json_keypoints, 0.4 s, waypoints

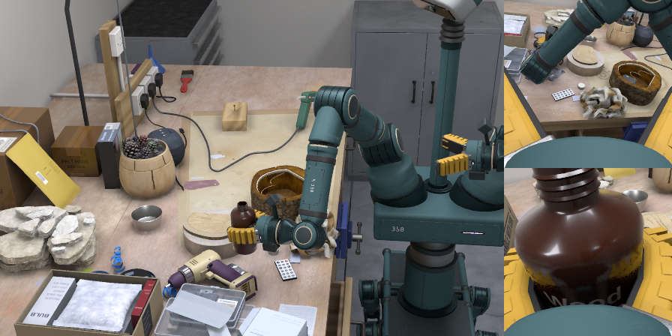R 475 -537 1065, -29 -95 -9, -96 29 0, 58. L 466 -54 1290, -19 -98 -9, -98 19 0, 87. Camera 1993 -215 2120, -85 -16 -50, -16 99 -4
{"right": {"points": [509.2, -422.9, 1076.0, 512.4, -548.5, 1064.9, 437.7, -526.2, 1065.2]}, "left": {"points": [488.3, 63.0, 1301.2, 413.5, -44.5, 1290.4, 518.6, -64.4, 1290.2]}}

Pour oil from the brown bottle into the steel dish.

{"right": {"points": [487.6, -531.2, 1087.0, 459.8, -652.4, 1076.3, 399.8, -618.9, 1073.8]}, "left": {"points": [488.0, 63.2, 1301.0, 413.0, -44.1, 1289.7, 518.2, -64.2, 1289.8]}}
